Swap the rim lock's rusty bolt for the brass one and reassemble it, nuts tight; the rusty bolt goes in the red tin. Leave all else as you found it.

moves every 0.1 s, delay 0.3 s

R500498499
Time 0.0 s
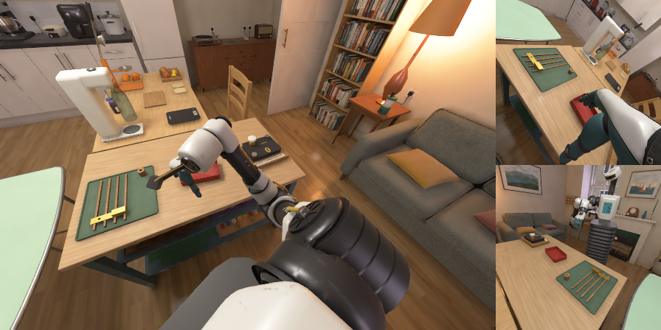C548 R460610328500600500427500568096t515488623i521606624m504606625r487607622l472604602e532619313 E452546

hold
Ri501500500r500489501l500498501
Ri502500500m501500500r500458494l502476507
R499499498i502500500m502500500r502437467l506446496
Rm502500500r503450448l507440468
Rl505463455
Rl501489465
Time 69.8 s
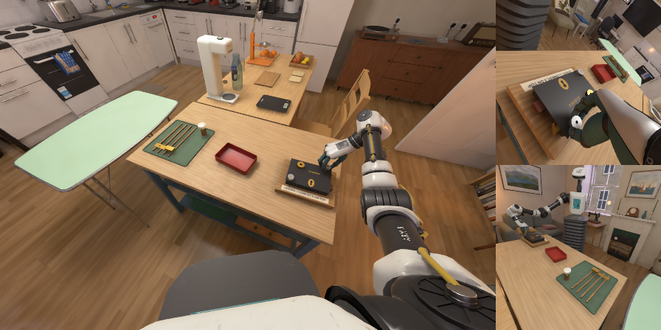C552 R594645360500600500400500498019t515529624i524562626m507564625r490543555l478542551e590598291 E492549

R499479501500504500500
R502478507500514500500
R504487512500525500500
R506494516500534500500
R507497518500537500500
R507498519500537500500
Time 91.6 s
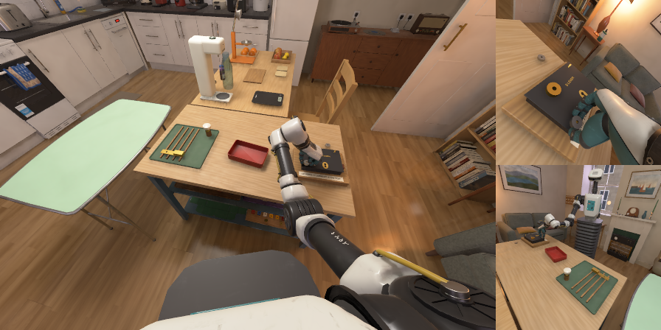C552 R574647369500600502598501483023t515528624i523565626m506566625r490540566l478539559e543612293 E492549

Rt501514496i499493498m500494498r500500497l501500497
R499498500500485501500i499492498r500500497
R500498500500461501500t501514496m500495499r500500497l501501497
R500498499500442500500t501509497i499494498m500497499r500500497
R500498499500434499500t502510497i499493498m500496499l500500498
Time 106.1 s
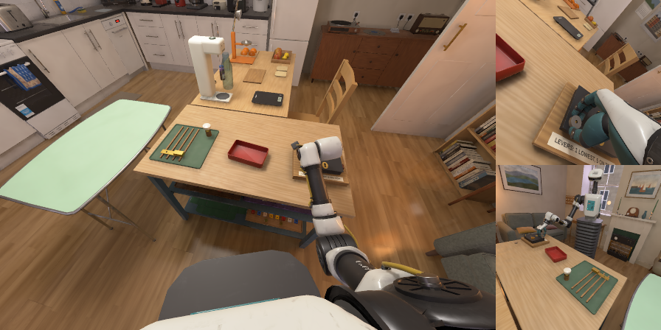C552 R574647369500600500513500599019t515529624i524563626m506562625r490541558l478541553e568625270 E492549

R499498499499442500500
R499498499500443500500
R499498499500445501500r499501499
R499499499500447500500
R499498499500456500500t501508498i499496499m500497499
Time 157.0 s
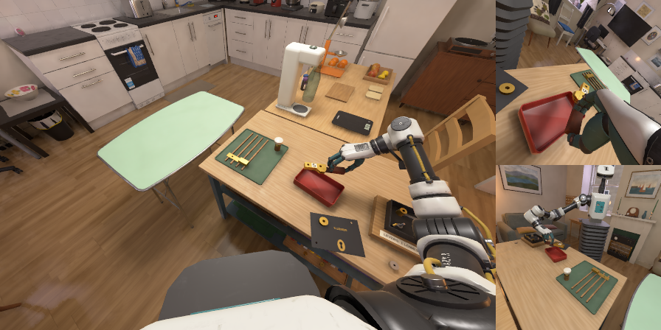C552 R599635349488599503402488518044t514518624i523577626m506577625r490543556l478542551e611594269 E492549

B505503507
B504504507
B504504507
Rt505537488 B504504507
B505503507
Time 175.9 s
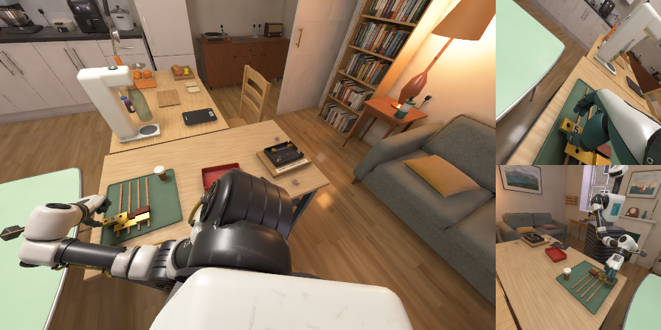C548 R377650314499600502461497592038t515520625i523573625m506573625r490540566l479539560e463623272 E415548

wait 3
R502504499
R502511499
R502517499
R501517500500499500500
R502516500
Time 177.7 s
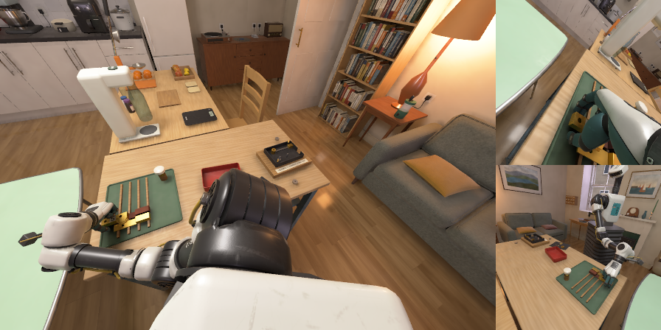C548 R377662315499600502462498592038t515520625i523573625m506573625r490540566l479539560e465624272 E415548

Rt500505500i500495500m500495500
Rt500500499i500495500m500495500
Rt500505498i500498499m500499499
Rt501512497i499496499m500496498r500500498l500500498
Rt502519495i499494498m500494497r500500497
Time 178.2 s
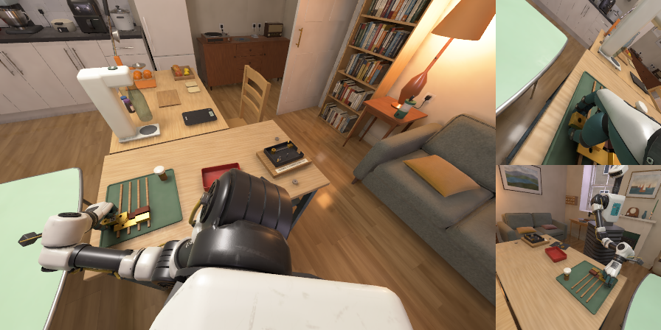C548 R377662314499600502462498592024t515527625i524566626m506567625r490540566l479539560e465624272 E415548

Rt502519495i499492498m499493497l501500497
Ri499491497m499492497r500500497
Rt501517495r500500497l501501497
Rr500500497
Rr500500497l500500498
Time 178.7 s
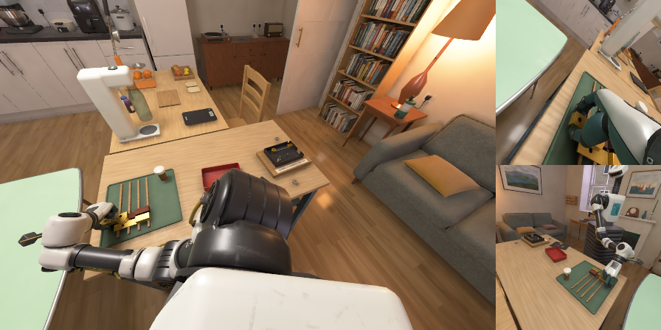C548 R377662314499600502462498592021t515529624i524565626m506566625r490540564l479539558e465624272 E415548

Rr500500497l500500498
hold
Rr500501498l500501498
hold
hold
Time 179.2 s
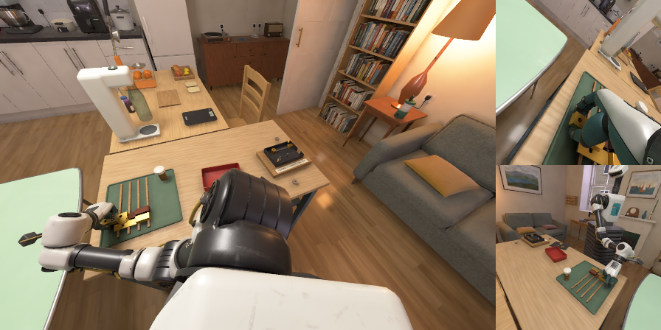C548 R377662314499600502462498592021t515529624i524565625m506566625r491540559l479540553e465624272 E415548

R501497499501500501500r499501499l500501499
R501496499501500503500
R503496496501501503500
R504496494r500501499
R505497492
R505497492
R506498491
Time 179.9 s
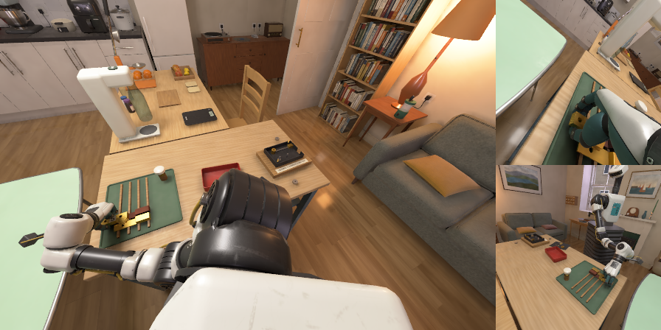C548 R377662314496600503462496593021t515529624i524565625m506566625r490542557l478542551e466625271 E415548

R505498491501501500500
R505497491
R505497492
R505498492500501500500
R505499493499501499500
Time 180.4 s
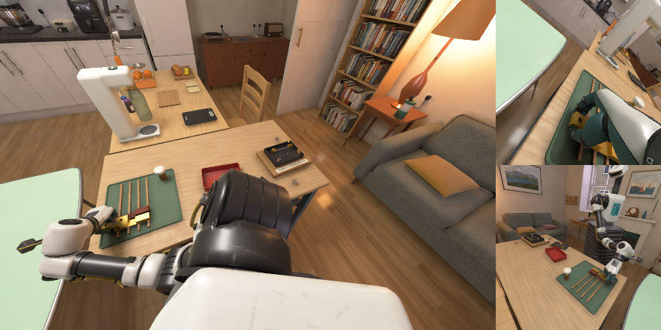C548 R379662310496600504463495593021t514529624i524565625m506566625r490543556l478542551e468626268 E415548

R503499495499501498500
R502499497499500497500
R500499499499500498500
hold
hold
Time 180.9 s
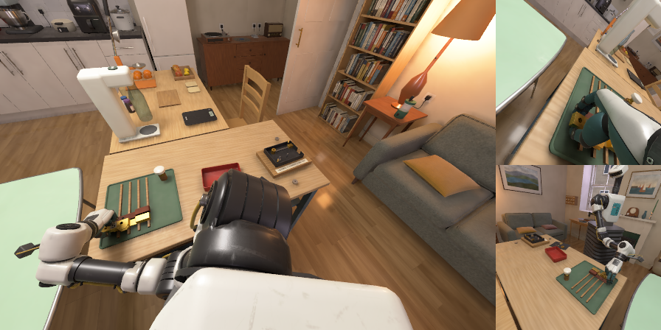C548 R381662308498600503464497593021t514529624i524565625m506566625r490543556l478542551e469626266 E415548

R501497499
Rt503517495m500491497
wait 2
R501498499t501509498i499496499m500496498
Rt499500500i500500501m499500500
Rt500498500i500502500m500502500
Rt500496500i500504500m500504500
Rt500493500i500507500m500507500r500499502l500499501
Rr500497503l500499504
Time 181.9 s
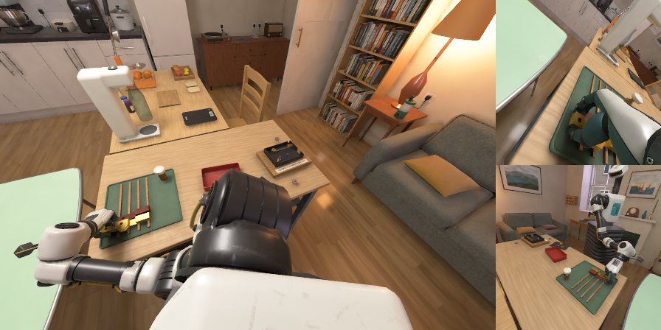C548 R381662308499600502464498593024t515528625i523566626m506567625r490543556l478542551e468626266 E415548

Ri500503500r500498506l500499503
Rr500499504l501499505
Rr500500503l501499504
Rr500500502l501499504
Rr500500502l500500502
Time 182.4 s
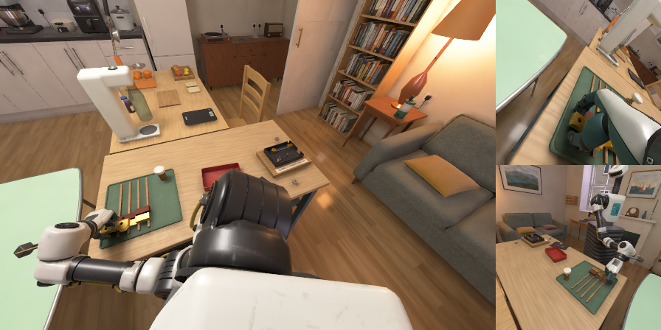C548 R381662308499600502464498593037t515521625i524573626m506573625r490540560l478540554e468626266 E415548

Rr500500502l500500502
Rr500500502l500500501
Rr500500502
hold
R500497499500499500500
R501489499500495500500
R501479499500490500500m500499500
R502470500500484500500
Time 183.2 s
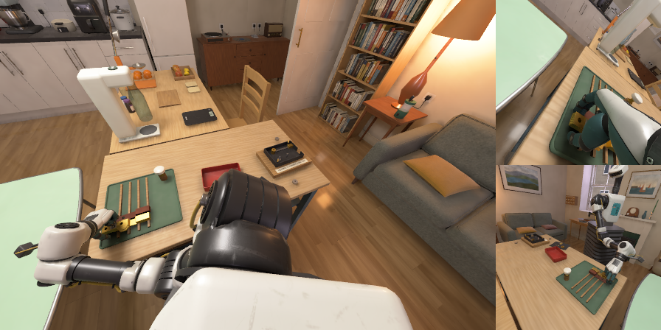C548 R381662308499600502464498593038t515521625i523573626m506574625r490540566l479539560e468626266 E415548

R504467502500479500500t500495500i500505500m500505500
R511474508501472501500t500491500i500509500m500509500
R518485513501466501500
R523493518501462501500
R525496519501460502500
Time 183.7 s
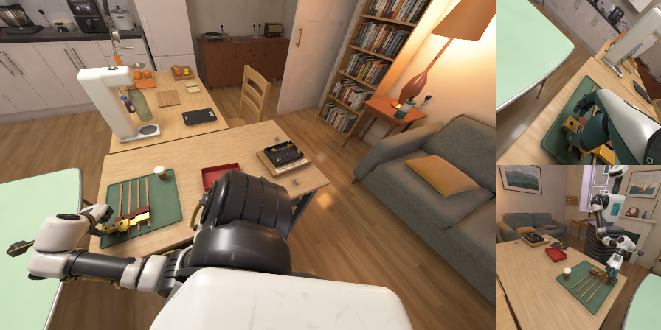C548 R381653308499600502447498585040t515520625i523574626m506574625r490540566l479539560e470627267 E415548

R525498519501460502500
R525499519501461502500
R524498519500461502500
R525498519500461502500
R524498518499462502500
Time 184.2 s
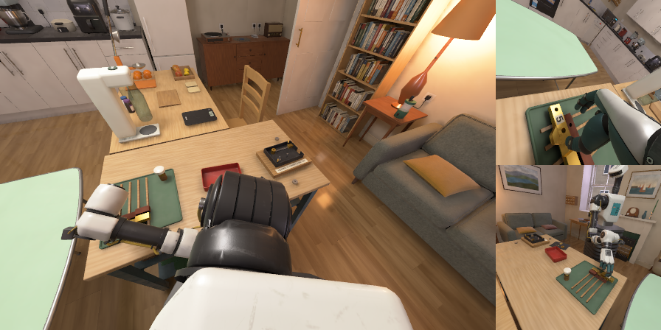C548 R390649315496600502411495545055t515512625i523581626m506582625r490540566l479539560e487632288 E415548

R523498517499465501500
R518498514499472501500
R512498510499481501500
R506499505499490501500
hold
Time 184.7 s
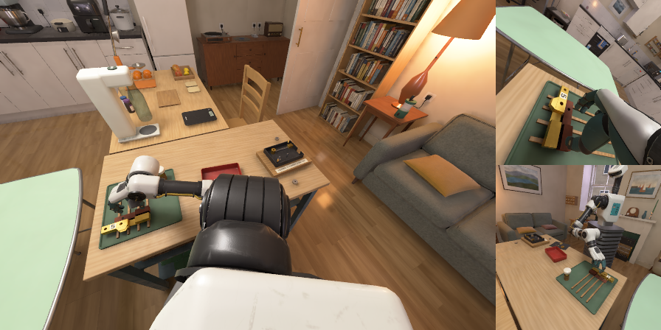C549 R401649323492600500402492482055t515512625i523582626m506582625r490540566l479539560e507616326 E415548

hold
hold
hold
hold
hold
hold
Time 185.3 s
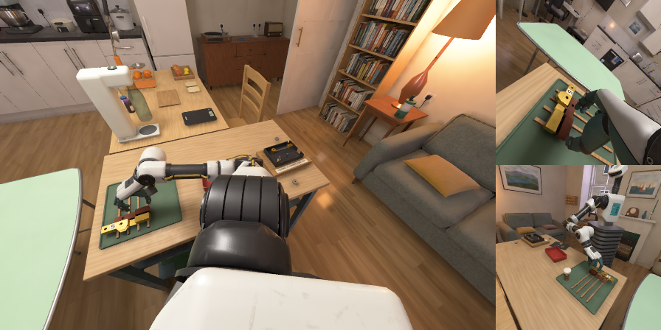C549 R406649327492600497409491460055t515512625i523582626m506582625r490540566l479539560e511607336 E415548

hold
R500499499
hold
hold
R500499499
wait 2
R500505499
R500511499500500499500
R500516499
R499516499
R500516499500500500500
R500515499
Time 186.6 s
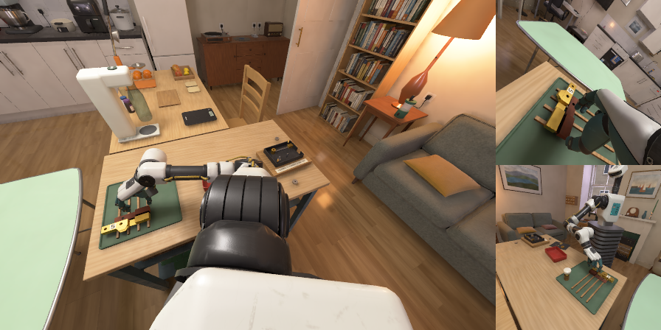C549 R405651327492600497409491460055t515512625i523582626m506582625r490540566l479539560e510608334 E415548

R501512499
R500508499
R500504499
hold
hold
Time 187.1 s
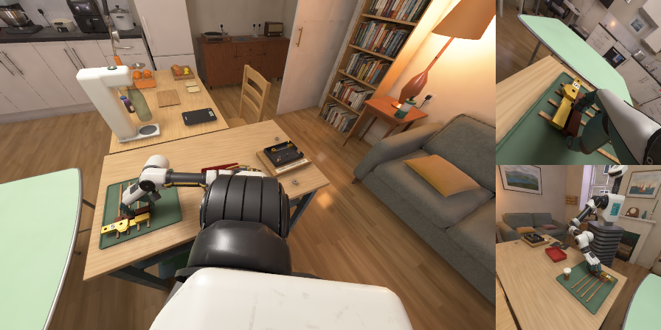C549 R405659327492600496409492460055t515512625i523582626m506582625r490540566l479539560e509613329 E415548

Rt500506500i500495500m500495500
hold
Rt500506500i500495500m500495500
Rt500501500i500499500m500499500
Rt501512498i500494499m500495499r500501499l500500499
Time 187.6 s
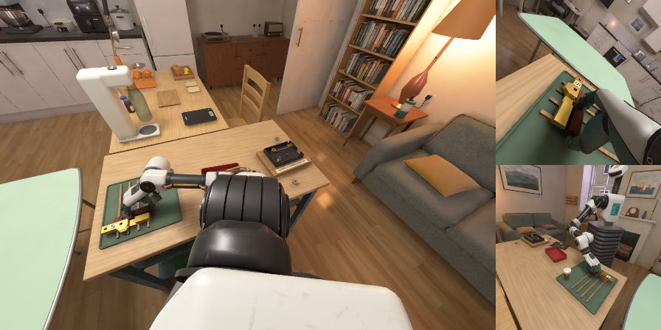C549 R405660327492600496409492460050t515514625i524580626m506580625r490540566l479539560e509614328 E415548

Rt502524495i499489498m500489497r500500497l500500497
Rt503532491i499484497m500485495l501500497
Rr500500497
Rt503532491i498482497m499483496r500500497l501501498
Rr500500497l501500498
Rr500500497l500500498
Ri499483496m500484495r500500497l500500498
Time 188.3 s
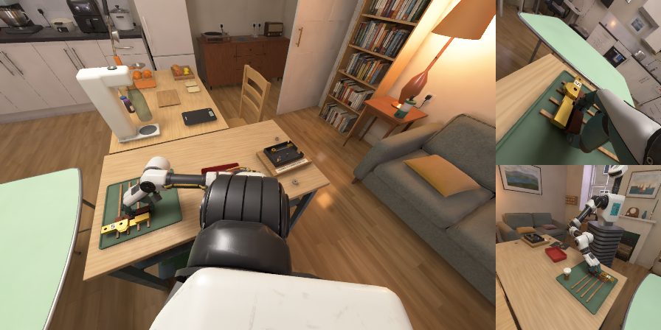C549 R405661327492600496409492460044t515518624i524577625m507577625r490540563l479539557e509614328 E415548

R500492499
R501482499r500501498l500501498
R500471499
R500464499
R500461499t502532490r499501499l500501499
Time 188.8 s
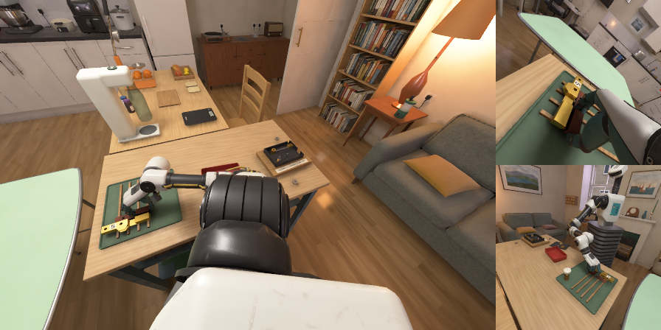C549 R405660327493600496409492460044t515518625i524577625m506577625r490540559l479540553e509614329 E415548

R500461499
R500463498
R500468498r500501499
R500476499
R500487499
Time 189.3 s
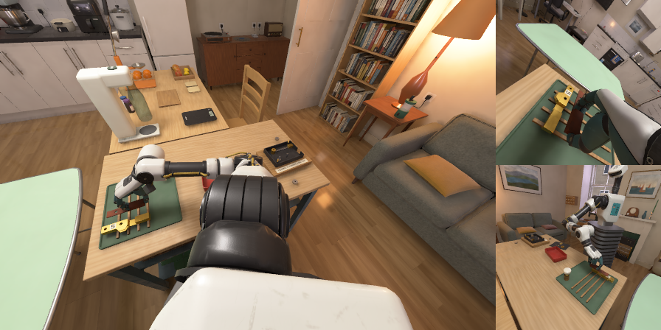C549 R405645327492600497409492460044t515517624i524576625m507577625r490541557l478541552e510604338 E415548

hold
hold
B499500499
B494498491
B484494475
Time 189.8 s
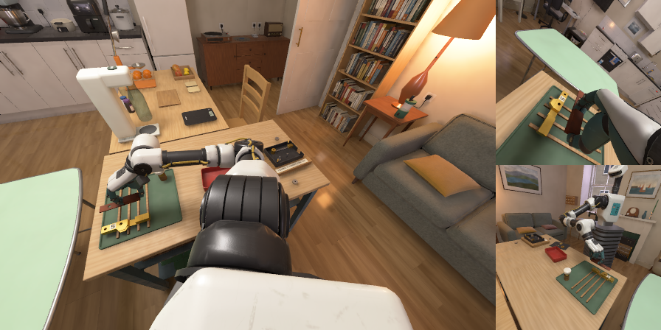C549 R405636327493600496409492460044t515517624i524576625m507577625r490542556l478541551e510596344 E415548

B472490457
B463488442
B457486433
B455486431
B457486434
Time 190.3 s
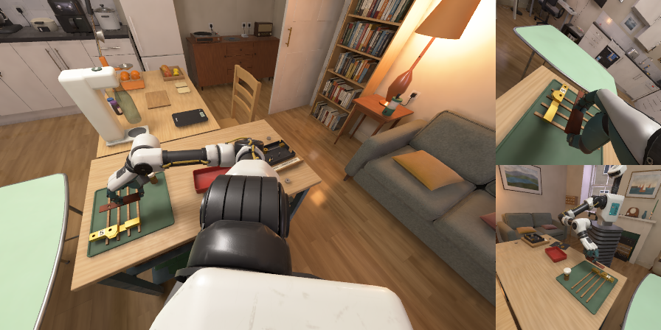C548 R407636327493600497409492460044t515518624i524576625m507577625r490542556l478541551e517595345 E416548

B463488443
B473491456
R496499498500500500500 B484495474
Rt504533491r500501499
hold
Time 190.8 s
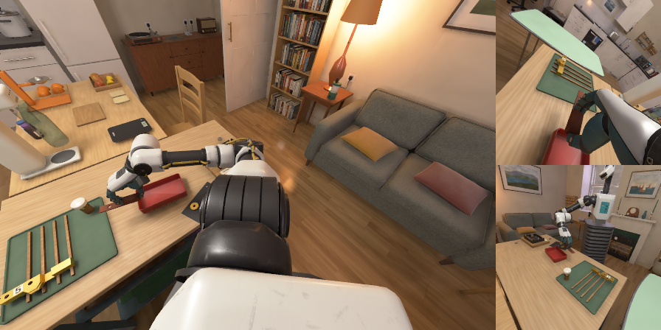C549 R405636327492600496409491460044t515517624i524576625m507577625r490542556l478541551e509596343 E415548

hold
hold
hold
hold
hold
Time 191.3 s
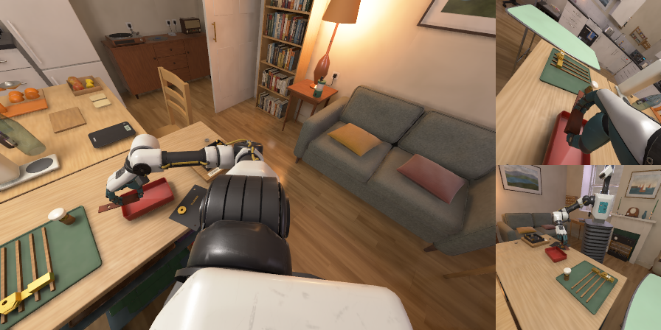C549 R405636327492600496409491460044t515517624i524576625m507577625r490543556l478541551e510596343 E415548

hold
hold
E506500
E528500
E561500
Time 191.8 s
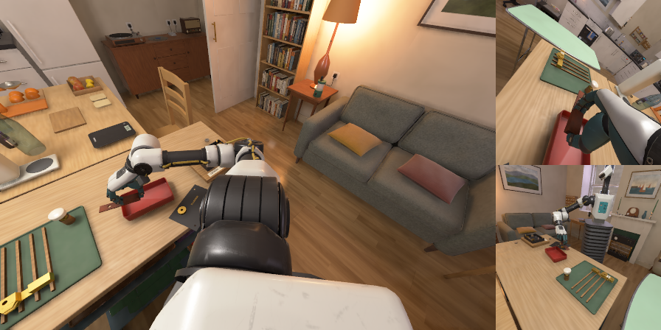C549 R405636327492600496409491460044t515517624i524576625m507577625r490543556l478541551e510596344 E415548

E595501
E617501
R500498499 E620501
E604500
E573500
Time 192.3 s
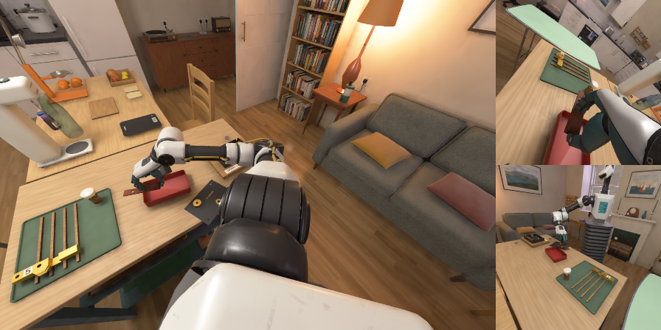C549 R426636344492600498403491478044t515517624i524576625m507577625r490543556l478541551e532595340 E426548

hold
hold
hold
hold
hold
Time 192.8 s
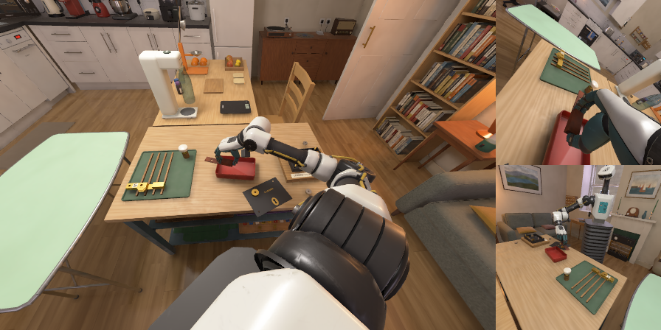C550 R489635367492600502404491527044t515517624i524576625m507577625r490543556l478541551e581595314 E455548

hold
R500490504500499500500
R501484512500498500500
R505485528501496500500
R510493537500493500500
R523498530500490500500
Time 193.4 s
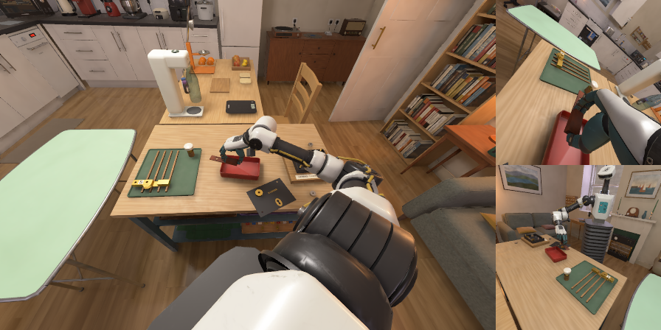C550 R492634369492600502404491528044t515517624i524576625m507576625r490543556l478541551e583594313 E456548

R535501514500488500500
R538508499501490500500
R529517492501493500500
R515527491
R505531495
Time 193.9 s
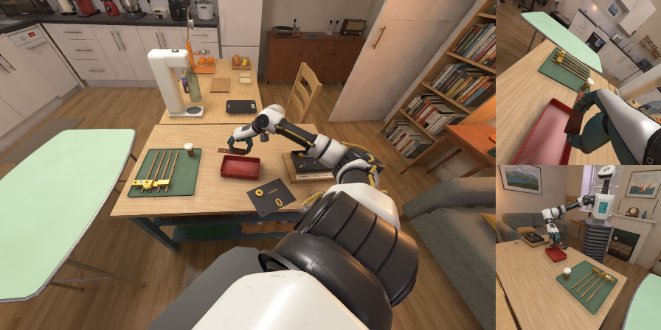C551 R503633380492600501401492514044t515517624i524576625m507576625r490543556l478541551e583587318 E456548

R500530498
R499522500
R499512499
R499503498500500500500
hold
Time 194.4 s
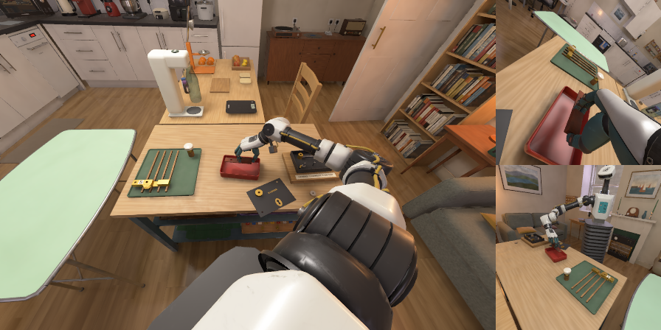C550 R508645378491600501401491510044t515517624i524576625m507576625r490543556l478541551e586586316 E456548

hold
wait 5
R500497499
hold
R500497499
R500497499
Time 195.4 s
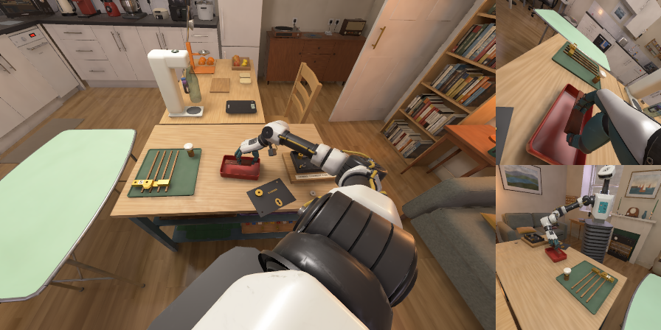C550 R508649378492600501401492510044t515517624i524576625m507576625r490543556l478541551e584590315 E456548

hold
hold
R500505500
R500513500
R500521500
R500522500
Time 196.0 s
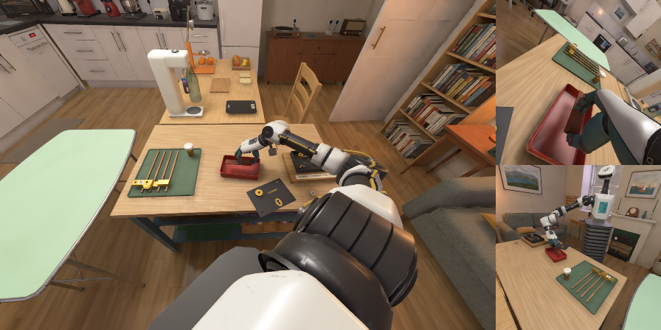C550 R508648378492600501401492510044t515517624i524576625m507576625r490543556l478541551e584590315 E456548

R500519500
R500515499
R499509499
R499506498
R500502499
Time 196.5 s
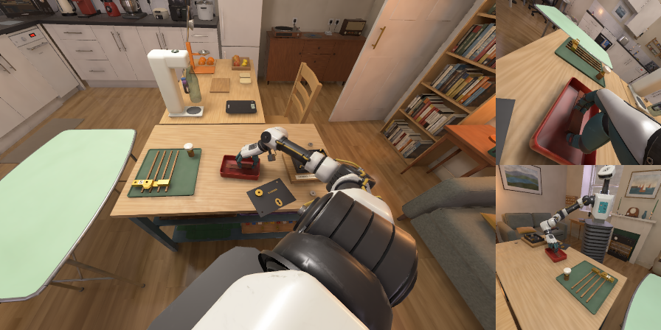C550 R509658379492600500401492510044t515517624i524576625m507576625r490543556l478541551e580598312 E456548

hold
R500498499t502533491i498484497
hold
hold
Rt501517497i499492499m500492498
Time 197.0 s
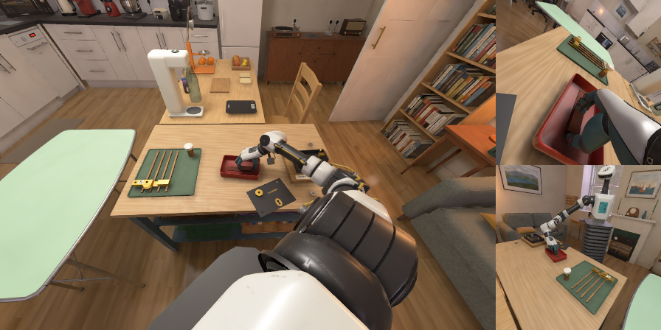C550 R509662379492600501401492510044t515517624i524576625m507576625r490543556l478541551e578601311 E456548

Rt501500500i501500500m500499500
R500498499t500498500i500502500m500502500
Rt500497500i500504500m500504500
Rt500494500i500506500m500506500r500499502l500499502
Rt500496500i500504500m500504500r500497503l500499504
Rt500499500i500501500m500501500r500498506l500499503
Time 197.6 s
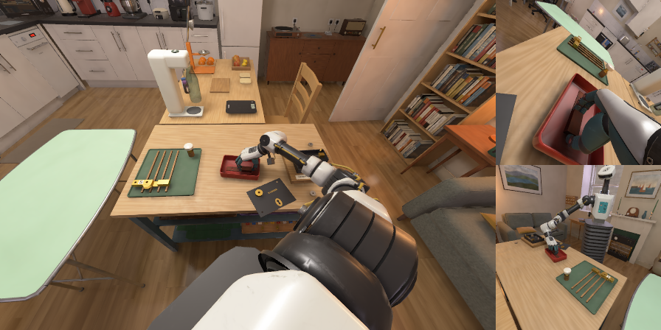C550 R509662379492600501401492510048t515515625i524578626m507578626r490543556l478541551e578601311 E456548

Rr500499504l501499505
Ri500499500m500499500
Rt500501500r500500502l501499504
Rr500500502l500500502
Rr500500502
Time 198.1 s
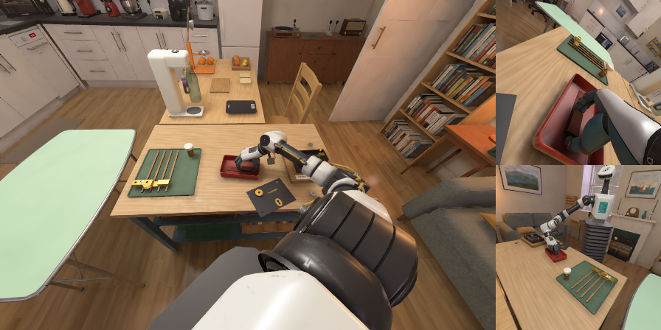C550 R509662379492600501401491510056t515511624i524582626m507582626r490540561l478540555e578601312 E456548

Rr500500502l500500501
R499496499r500500502
R499487499r500500502
R499477499
R494470498
R485470495
R468478491500499500500
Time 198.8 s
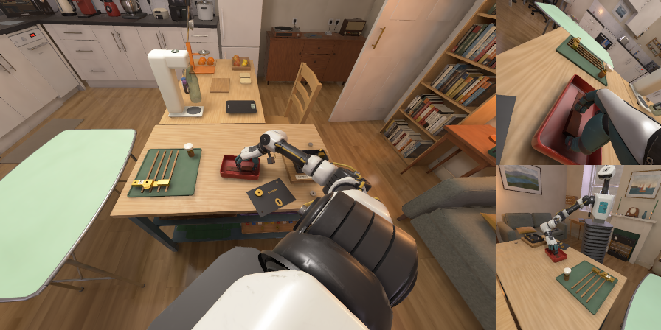C550 R509659379492600501401492510055t515512624i524582626m507582626r490540566l478539560e578600312 E456548

R452487487500498500500
R439495484500497500500
R435498483500497500500
R434499483500497500500
R434498483500497500500
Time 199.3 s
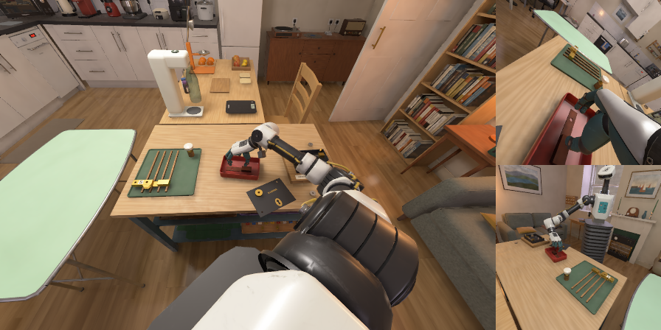C550 R495650376492600501401492508055t515512624i524582626m507582626r490540566l479539560e575602313 E456548

R435498483
R436498483500497500500
R436498482
R435498482501497500500
R435498482501497500500
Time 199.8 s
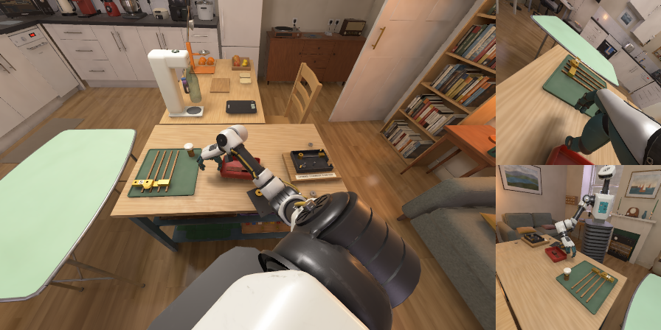C550 R467650369492600500400492504055t515512624i524582626m507582626r490540566l479539560e540621307 E456548

R437498483501497500500
R439498484501497500500
R443498484
R455498487500498501500
R468498490
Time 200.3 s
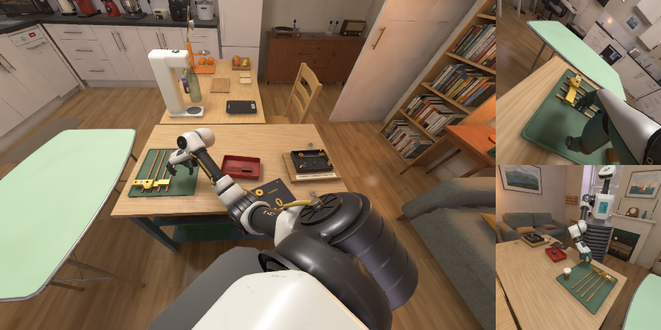C550 R434650361492600500400492499055t515512624i524582626m507582626r490540566l479539560e508620301 E456548

R484498495
R494498498
hold
hold
hold
